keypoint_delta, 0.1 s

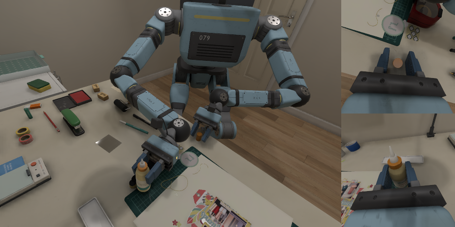R -46 403 257, -56 14 -82, -83 0 56, 34. L 138 466 467, -46 61 -64, -81 0 58, 40. Camera 493, 4 61 79, 100 -6 0

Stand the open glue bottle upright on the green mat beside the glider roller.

R506505477469500518490500515 L503491504
